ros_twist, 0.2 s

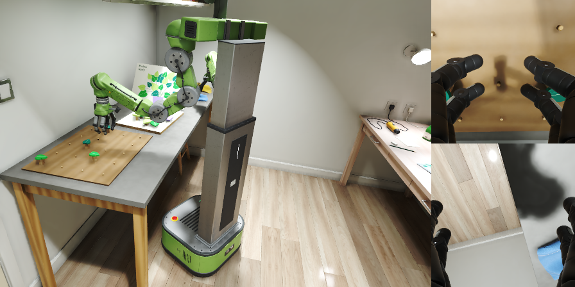R 410 -430 135, 0 1 -100, 97 24 0, 126, tips 18 -74 147, 18 74 147, -18 74 147, -18 -74 147. L 389 409 85, 1 -1 -100, -44 90 -2, 44, tips 18 30 147, 18 -30 147, -18 -30 146, -18 30 147. Base. Camera -820 1069 714, 53 -72 -45, -77 -63 10

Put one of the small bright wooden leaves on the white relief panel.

right_twist: {linear: {x: 0.000, y: 0.000, z: 0.000}, angular: {x: 0.00, y: 0.00, z: 0.00}}
right_gripper: {position: 0.126}
right_thumb: {thumb_x: 0.000, thumb_y: 0.000, thumb_z: 0.000}
right_index: {index_x: 0.000, index_y: 0.000, index_z: 0.000}
right_middle: {middle_x: 0.000, middle_y: 0.000, middle_z: 0.000}
right_ring: {ring_x: 0.000, ring_y: 0.000, ring_z: 0.000}
left_twist: {linear: {x: -0.137, y: 0.200, z: 0.000}, angular: {x: 0.03, y: 0.04, z: 0.04}}
left_gripper: {position: 0.044}
left_thumb: {thumb_x: 0.000, thumb_y: 0.000, thumb_z: 0.000}
left_index: {index_x: 0.000, index_y: 0.000, index_z: 0.000}
left_middle: {middle_x: 0.000, middle_y: 0.000, middle_z: 0.000}
left_ring: {ring_x: 0.000, ring_y: 0.000, ring_z: 0.000}
cmd_vel: {linear: {x: 0.000, y: 0.000}, angular: {z: 0.00}}
